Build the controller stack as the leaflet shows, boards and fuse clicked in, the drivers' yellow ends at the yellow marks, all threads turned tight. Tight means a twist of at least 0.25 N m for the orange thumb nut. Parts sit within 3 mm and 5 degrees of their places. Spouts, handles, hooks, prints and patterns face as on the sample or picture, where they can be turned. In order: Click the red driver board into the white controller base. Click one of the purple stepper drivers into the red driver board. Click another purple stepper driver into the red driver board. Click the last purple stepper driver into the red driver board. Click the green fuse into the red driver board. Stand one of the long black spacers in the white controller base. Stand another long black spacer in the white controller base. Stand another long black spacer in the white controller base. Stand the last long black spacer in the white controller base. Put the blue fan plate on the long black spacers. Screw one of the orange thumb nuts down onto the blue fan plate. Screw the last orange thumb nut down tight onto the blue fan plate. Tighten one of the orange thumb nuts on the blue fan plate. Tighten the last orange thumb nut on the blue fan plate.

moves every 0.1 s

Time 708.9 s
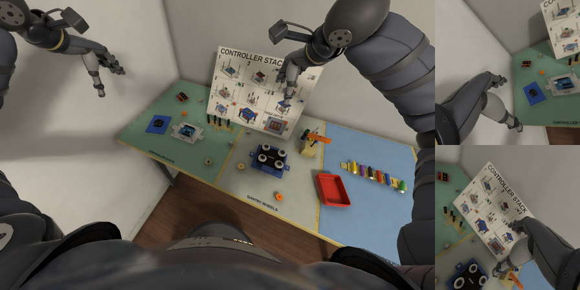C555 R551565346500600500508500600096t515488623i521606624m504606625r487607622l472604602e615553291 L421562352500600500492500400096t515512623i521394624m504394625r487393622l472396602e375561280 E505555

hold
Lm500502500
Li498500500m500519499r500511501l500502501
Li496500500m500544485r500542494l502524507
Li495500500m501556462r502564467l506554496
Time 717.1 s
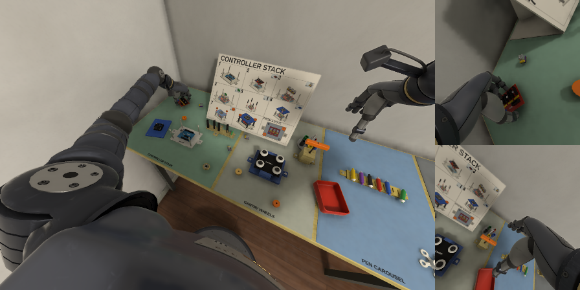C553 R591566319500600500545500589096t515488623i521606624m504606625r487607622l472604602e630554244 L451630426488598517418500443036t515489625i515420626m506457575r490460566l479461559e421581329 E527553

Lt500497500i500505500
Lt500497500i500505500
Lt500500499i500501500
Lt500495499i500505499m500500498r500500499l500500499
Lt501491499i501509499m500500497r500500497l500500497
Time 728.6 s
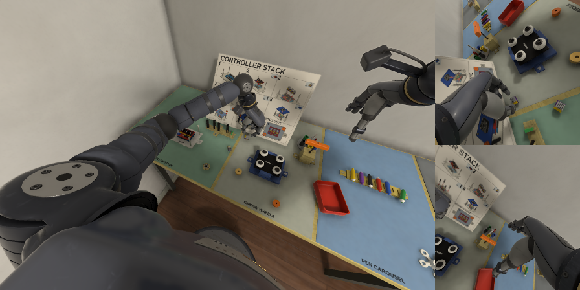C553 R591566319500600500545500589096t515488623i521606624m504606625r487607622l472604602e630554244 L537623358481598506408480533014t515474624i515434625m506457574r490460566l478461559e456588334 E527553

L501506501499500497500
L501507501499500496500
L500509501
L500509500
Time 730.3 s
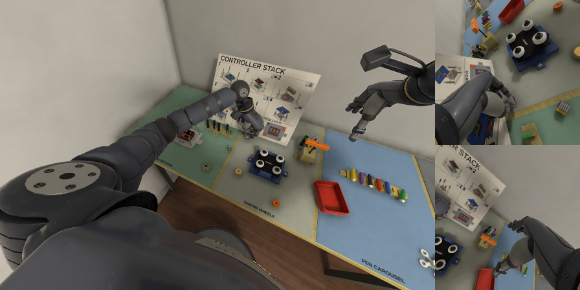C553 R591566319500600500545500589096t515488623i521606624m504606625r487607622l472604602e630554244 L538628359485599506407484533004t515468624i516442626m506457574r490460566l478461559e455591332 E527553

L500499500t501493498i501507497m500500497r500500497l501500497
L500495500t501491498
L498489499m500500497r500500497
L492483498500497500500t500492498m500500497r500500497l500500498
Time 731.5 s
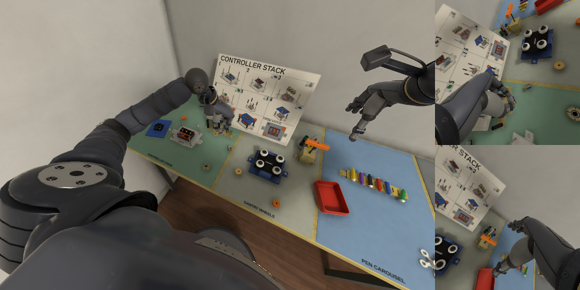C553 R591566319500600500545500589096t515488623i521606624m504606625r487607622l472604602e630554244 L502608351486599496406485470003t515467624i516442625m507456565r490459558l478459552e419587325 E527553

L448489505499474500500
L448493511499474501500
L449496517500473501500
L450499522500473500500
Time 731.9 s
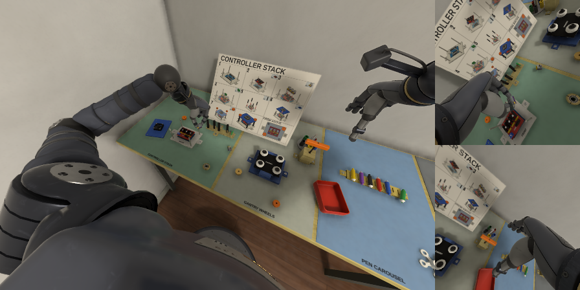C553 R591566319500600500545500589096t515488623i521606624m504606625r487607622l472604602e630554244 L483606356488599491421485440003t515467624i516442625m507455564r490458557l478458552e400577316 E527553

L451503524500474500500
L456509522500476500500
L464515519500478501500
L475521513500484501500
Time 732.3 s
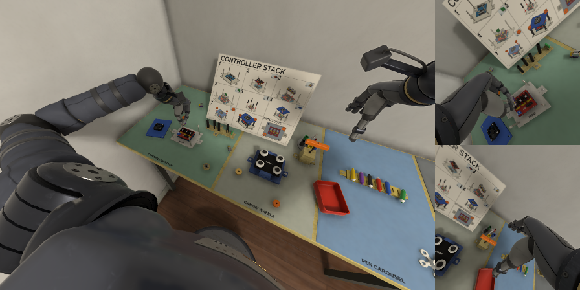C553 R591566319500600500545500589096t515488623i521606624m504606625r487607622l472604602e630554244 L463610365492599487450484415003t515467624i516442625m507455564r490458557l478458552e388566307 E527553

L485524508500490500500
L493521503500495500500
L497515501
L500508500
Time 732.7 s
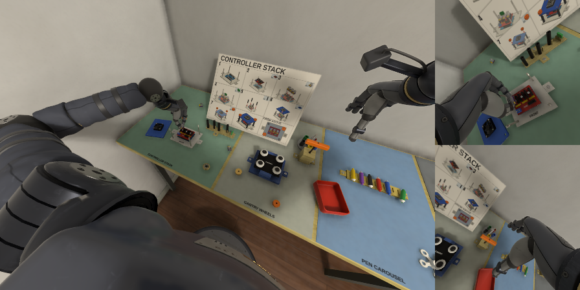C553 R591566319500600500545500589096t515488623i521606624m504606625r487607622l472604602e630554244 L460618367493599486456484412003t515467624i516442625m507455564r490458557l478458552e387566305 E527553

hold
hold
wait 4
L500500500500498500500
L501501500500497501500
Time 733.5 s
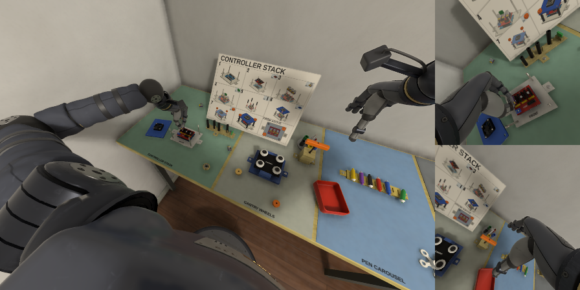C553 R591566319500600500545500589096t515488623i521606624m504606625r487607622l472604602e630554244 L461618367493599486456484411003t515467624i516442625m507455564r490458557l478458552e387566305 E527553

L501502500499497501500e503503503
L500502500499497501500
hold
L500501500
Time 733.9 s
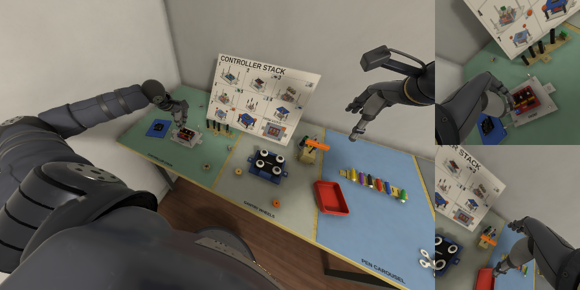C553 R591566319500600500545500589096t515488623i521606624m504606625r487607622l472604602e630554244 L461619367492599485460483410003t515467624i516442625m507455564r490458557l478458552e388567306 E527553

hold
hold
L500502500500495500500t501491497i501508497
L500504500500491500500t502486495i502514495
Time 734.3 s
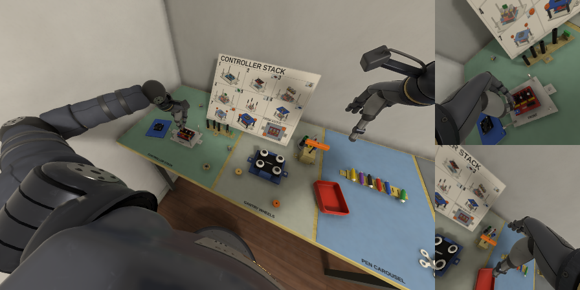C553 R591566319500600500545500589096t515488623i521606624m504606625r487607622l472604602e630554244 L461620367493599485464483408003t515467624i516443625m507455564r490458557l478458552e388568306 E527553

L499506500500489500500t503483494i503516494l500500499
L498507500500489500500t502483495m500500499r500500499
L498509500500492500500r500499499
L499509500500496500500
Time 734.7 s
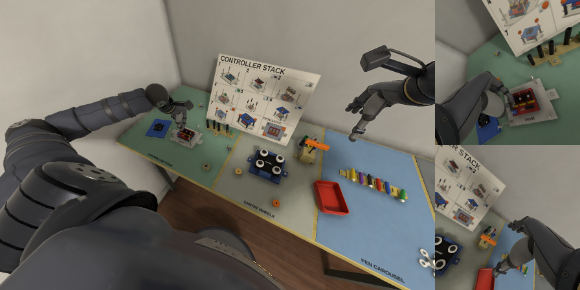C553 R591566319500600500545500589096t515488623i521606624m504606625r487607622l472604602e630554244 L460621367496599485476484404002t514466624i517444625m507455563r490457557l478458551e389570307 E527553

L499508500
L498508500499499500500
Lt504483494r500500499
hold
L499507500t504487496i501511496
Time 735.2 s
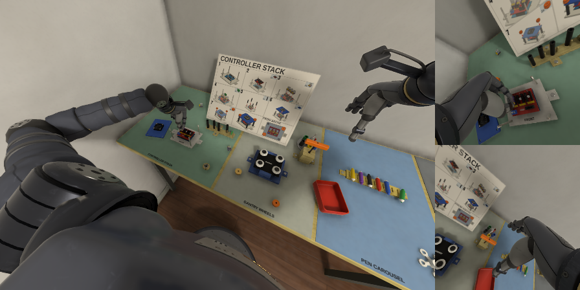C553 R591566319500600500545500589096t515488623i521606624m504606625r487607622l472604602e630554244 L460622367496599484478484404002t514466624i517444625m507455563r490457556l478458551e389570307 E527553

L499503500t501496499i500504499r500500501
L500500500500500500500t500501500i500499500
L500498500t500502500i500498500
L499497499t500503500i500497500
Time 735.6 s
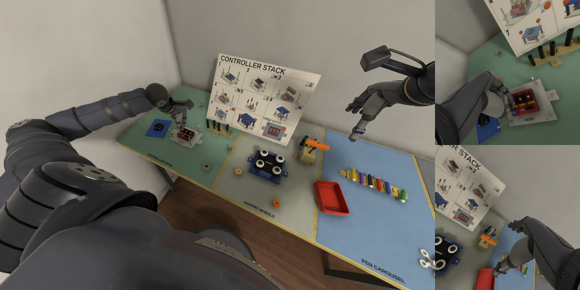C553 R591566319500600500545500589096t515488623i521606624m504606625r487607622l472604602e630554244 L461621367496599484478484404005t514468624i517442625m507455563r490457557l478458551e389570307 E527553

L499494499t500504500i500496500r500500499
L500490500t501505500i499492499m500502503r500502503l501502502
L502485500500504500500i498494500m500502505r500501504l501502503
L504481498500509500500t501502500m500501509r500501504l501502506
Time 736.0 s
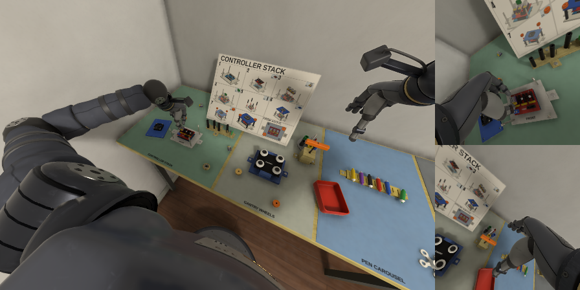C553 R591566319500600500545500589096t515488623i521606624m504606625r487607622l472604602e630554244 L461617367496599484476484404012t514473624i516435625m507457566r490459559l478460553e389568307 E527553

L508481496500516500500m500500506
L511483495500522500500m500500504r500502504
L516487493500527500500m500500502r500501505l500500502
L519491491500529499500m500500502r500502503l500500502
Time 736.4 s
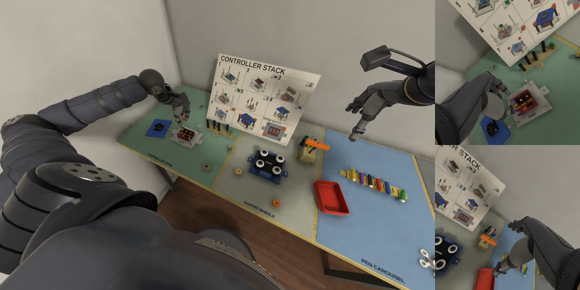C553 R591566319500600500545500589096t515488623i521606624m504606625r487607622l472604602e630554244 L465610365491599486448484416013t514474624i515433626m507457572r490460564l479461558e389567308 E527553

L521495490500530499500r500500502
L522497490500530500500m499499502
L522499490500530500500
L522501490500530500500
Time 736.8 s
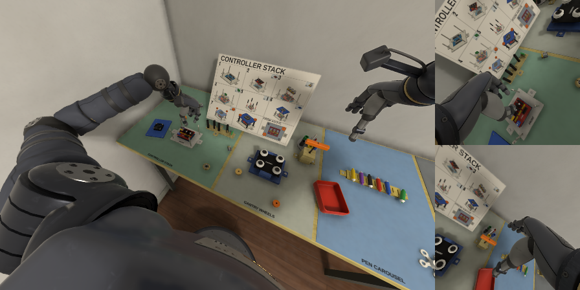C553 R591566319500600500545500589096t515488623i521606624m504606625r487607622l472604602e630554244 L474608361487599491417484446014t514474624i515433626m506457574r490460566l478461559e394573312 E527553

L521502489500530500500
L521502489500530500500
L522503489500530500500
L522503489500530500500
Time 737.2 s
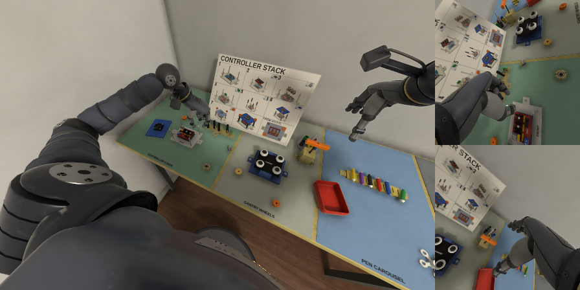C553 R591566319500600500545500589096t515488623i521606624m504606625r487607622l472604602e630554244 L483609356484599498402484487014t514474624i515433626m506456574r490460566l478461559e402579317 E527553

L521503489500530500500
L521503490500530500500
L521503490500530500500
L521503489499530500500
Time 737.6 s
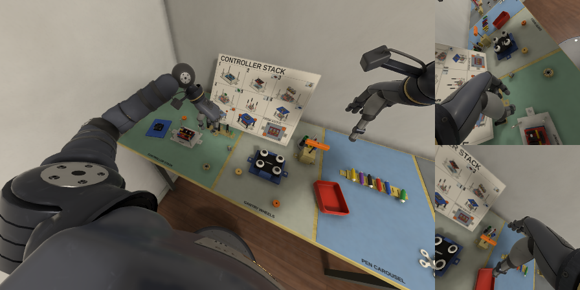C553 R591566319500600500545500589096t515488623i521606624m504606625r487607622l472604602e630554244 L492611352485599505406484530014t514474624i515433626m506456574r490460566l478461559e413584324 E527553

L521503489500530500500
L521503489500530500500
L520503490500530500500
L520504490500530500500
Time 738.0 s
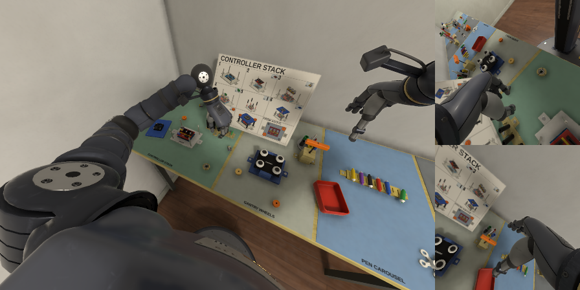C553 R591566319500600500545500589096t515488623i521606624m504606625r487607622l472604602e630554244 L501612348488599511429484568014t514474624i515433626m506456574r490460566l478461559e426586329 E527553

L521505490500530500500e527493513
L520506490500529500500e524486514
L518507490500528500500e522484513
L517509491500527500500e521485511
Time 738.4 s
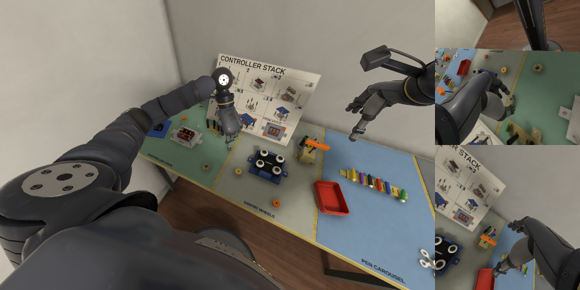C553 R591566319500600500545500589096t515488623i521606624m504606625r487607622l472604602e630554244 L509614344493599515459484590014t514474624i515433626m506456574r490460566l478461559e437582334 E527553

L514511493500522500500e519491507
L511513495500515500500
L506514497500508500500
L502512498
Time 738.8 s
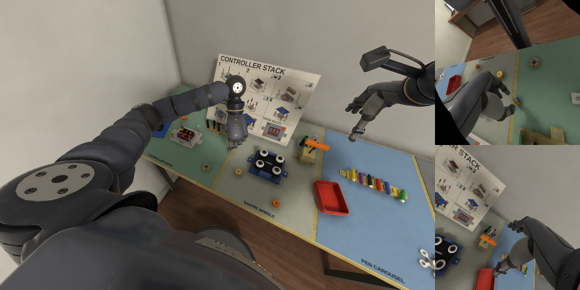C553 R591566319500600500545500589096t515488623i521606624m504606625r487607622l472604602e630554244 L515620342497599516487484598014t514474624i515433626m506456574r490460566l478461559e444581336 E527553

L500507499
L500503500
hold
hold
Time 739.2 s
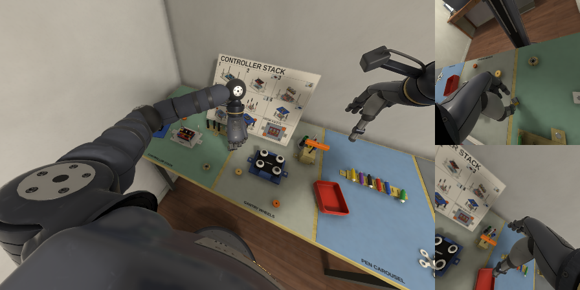C553 R591566319500600500545500589096t515488623i521606624m504606625r487607622l472604602e630554244 L515622342498599516487484598014t514474624i515433626m506456574r490460566l478461559e444582336 E527553

hold
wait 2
L500502500
L500505500
L500510500
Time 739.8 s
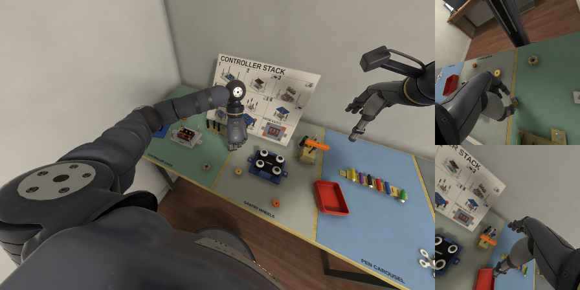C553 R591566319500600500545500589096t515488623i521606624m504606625r487607622l472604602e630554244 L515624342498599516487484598014t514474624i515433626m506456574r490460566l478461559e444582336 E527553

L500513500
L500511499
L500508499
L500504500
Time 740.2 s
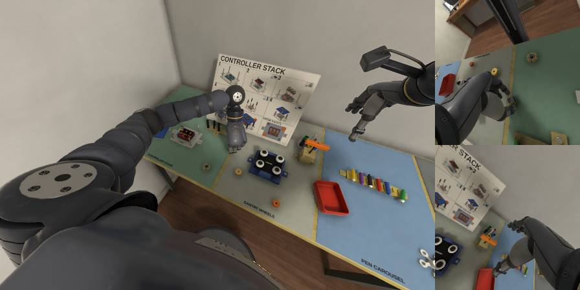C553 R591566319500600500545500589096t515488623i521606624m504606625r487607622l472604602e630554244 L515628341497599516487484598014t514474624i515433626m506456574r490460566l478461559e444584335 E527553

hold
hold
Lt500497501i500505500
Lt500496501i500506500
hold
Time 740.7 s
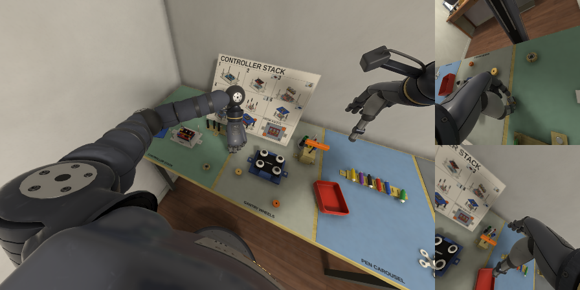C553 R591566319500600500545500589096t515488623i521606624m504606625r487607622l472604602e630554244 L515628342498599516487484598009t515471625i515438626m506456574r490460566l478461559e444584335 E527553

Lt501494500i501506500
Lt501494500i501506500
Lt500494500i500506500
Lt500498499i500502499
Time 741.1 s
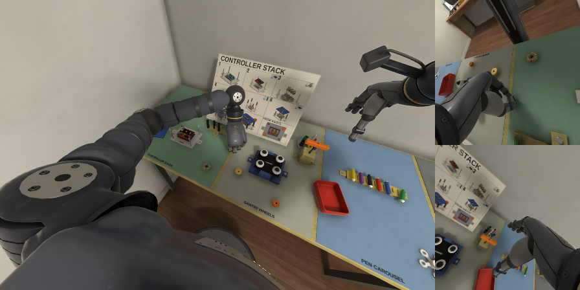C553 R591566319500600500545500589096t515488623i521606624m504606625r487607622l472604602e630554244 L515628342498599516487484598003t515467625i516442626m506456574r490460566l478461559e444584335 E527553

Lt500494498i501506498m500500499r500500499
L500500500t501491497i502508497m501500497r500500497l501500497
L500495500
L499490500500499500500i501508497m500500497r500500497
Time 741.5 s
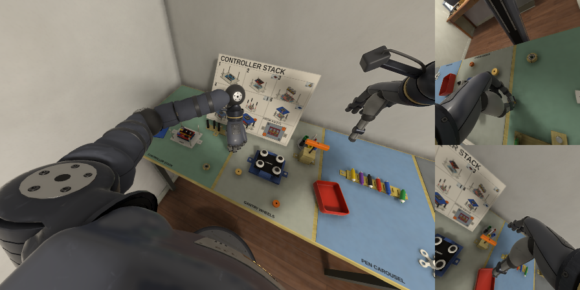C553 R591566319500600500545500589096t515488623i521606624m504606625r487607622l472604602e630554244 L515627342498599516487484598002t515466625i517442626m507456572r490460563l479461557e444584335 E527553

L496486501500495500500m500500497r500500497l501500498
L492485503500490500500m500500497l500500498
L488486505500483500500
L486488507500477500500i501508498m500500497r500499498l500499498
